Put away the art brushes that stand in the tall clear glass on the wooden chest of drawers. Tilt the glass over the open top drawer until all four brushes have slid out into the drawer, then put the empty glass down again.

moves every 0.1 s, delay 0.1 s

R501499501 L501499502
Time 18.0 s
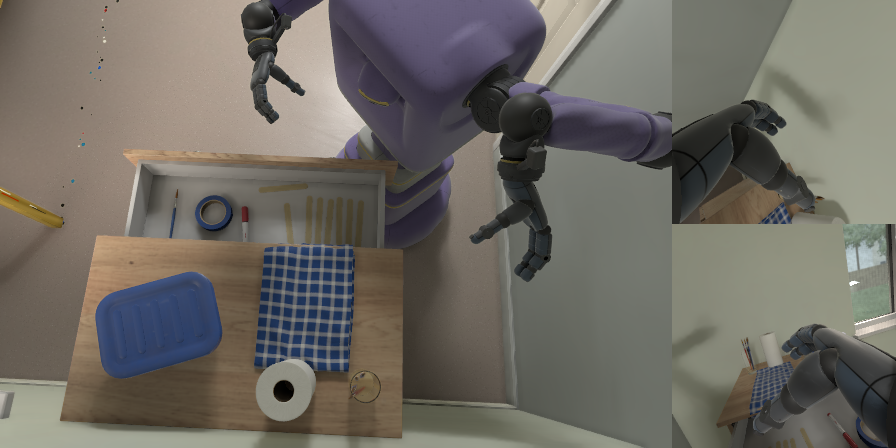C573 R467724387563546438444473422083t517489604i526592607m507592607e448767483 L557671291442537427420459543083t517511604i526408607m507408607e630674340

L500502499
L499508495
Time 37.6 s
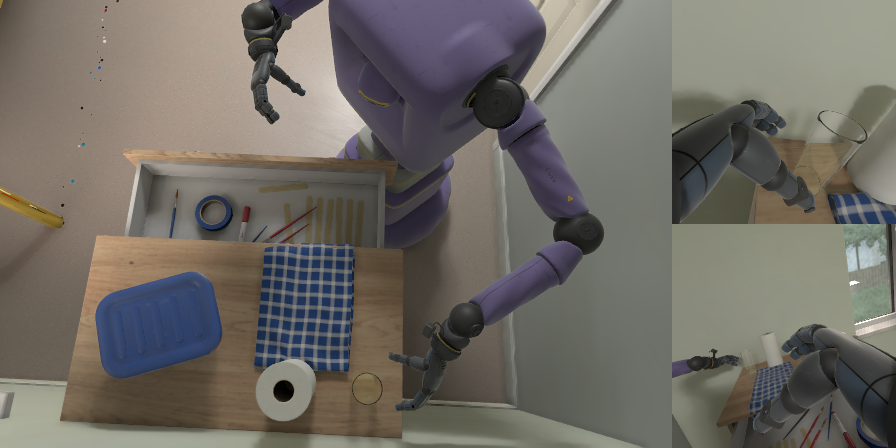C573 R467724387563547438444473422083t517489604i526592607m507592607e447767483 L530759242421559487484500599083t517511604i526408607m507408607e622723316

L509491503
hold
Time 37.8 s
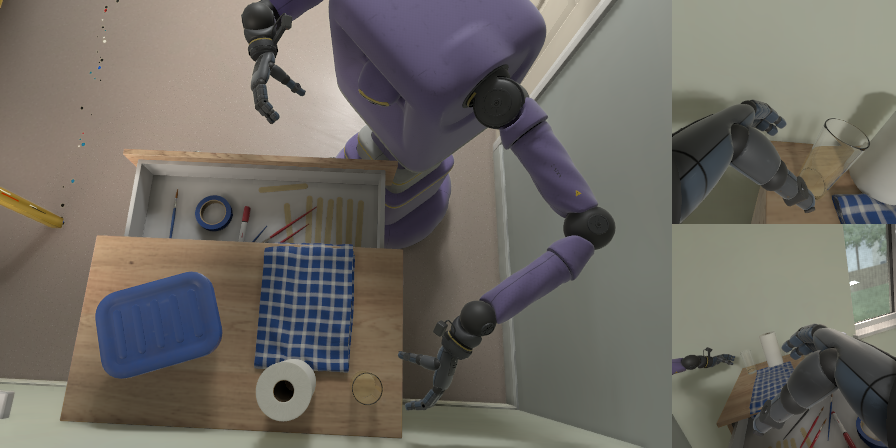C573 R467724387563547438444473422083t517489604i526592607m507592607e447767483 L533757242421559487484500599083t517511604i526408607m507408607e623722317

hold
hold
hold
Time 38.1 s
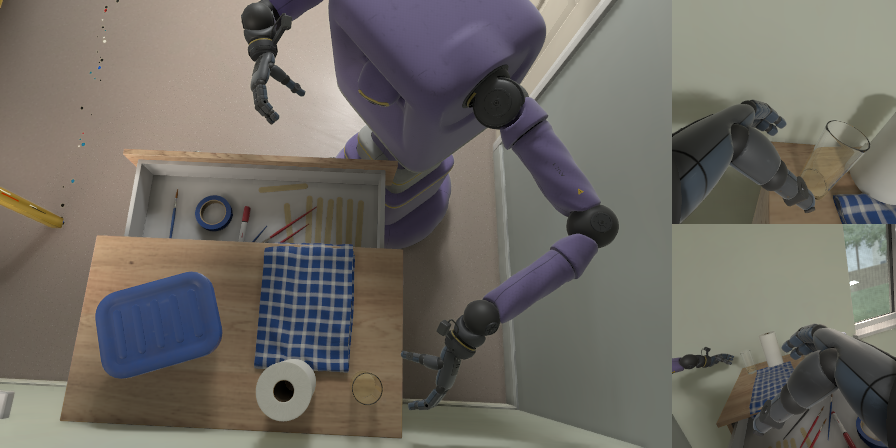C573 R467724387563547438444473422083t517489604i526592607m507592607e447767483 L533757242421559487484500599083t517511604i526408607m507408607e624722317

hold
L500498503
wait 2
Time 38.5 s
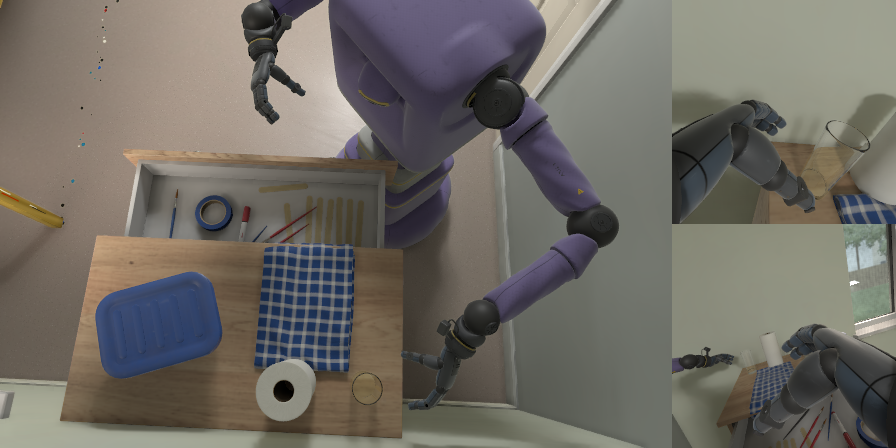C573 R467724387563547438444473422083t517489604i526592607m507592607e447767483 L533757242420559487484500599083t517511604i526408607m507408607e624722317

hold
hold
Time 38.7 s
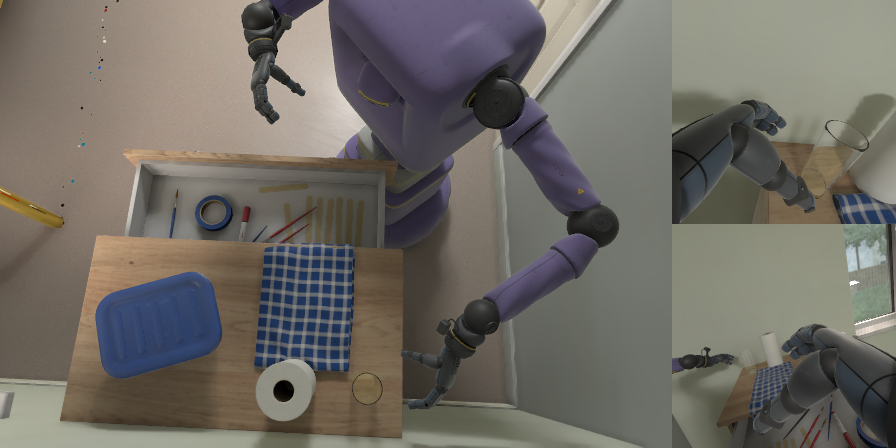C573 R467724387563547438444473422083t517489604i526592607m507592607e447767483 L533757242421559487484500599083t517511604i526408607m507408607e624722317

hold
hold
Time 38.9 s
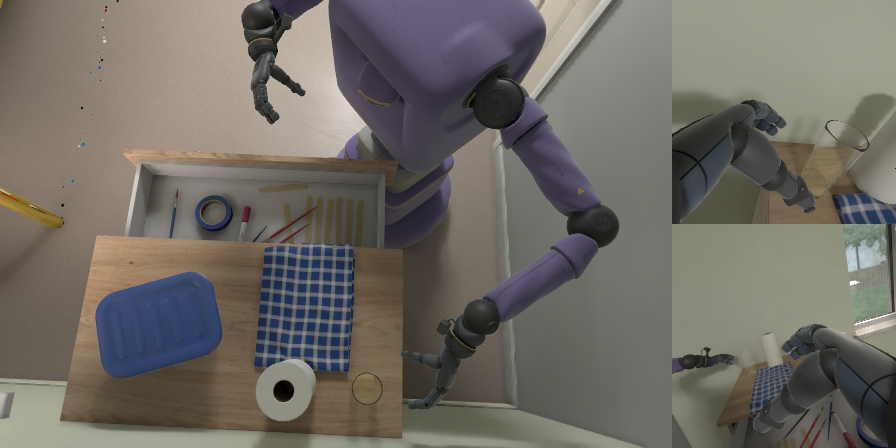C573 R467724387563547438444473422083t517489604i526592607m507592607e447767483 L533757242421559487484500599083t517511604i526408607m507408607e624722317

hold
hold
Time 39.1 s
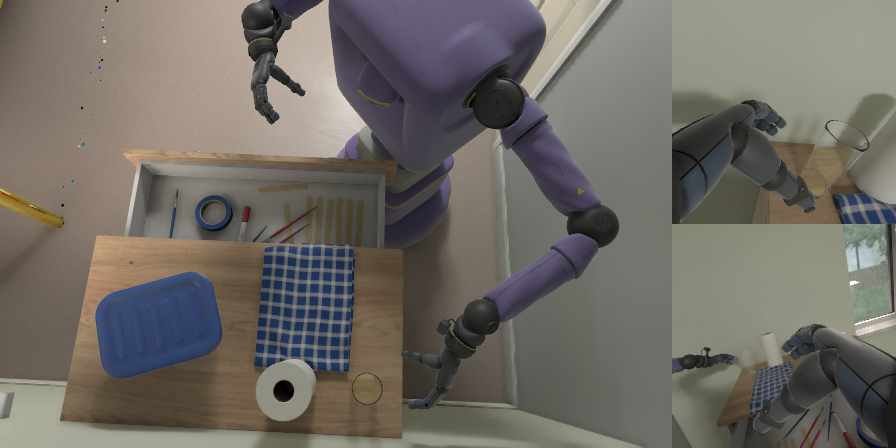C573 R467724387563547438444473422083t517489604i526592607m507592607e447767483 L533757242421559487484500599083t517511604i526408607m507408607e624722317

hold
hold
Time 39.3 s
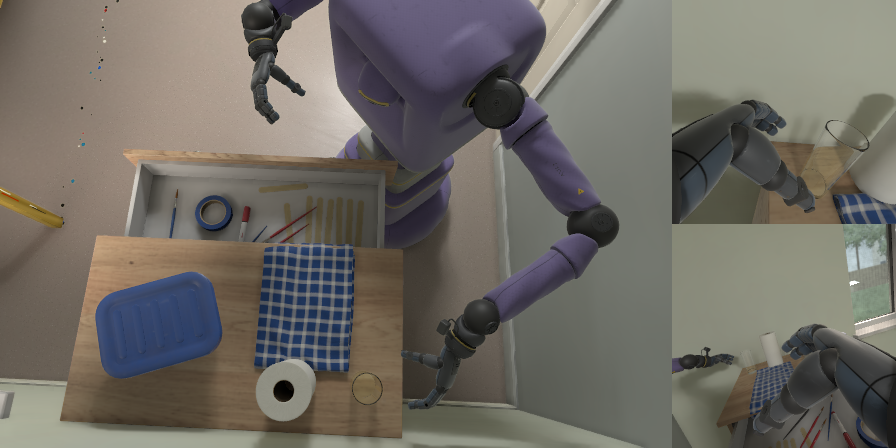C573 R467724387563547438444473422083t517489604i526592607m507592607e447767483 L533757242421559487484500599083t517511604i526408607m507408607e624722317

done
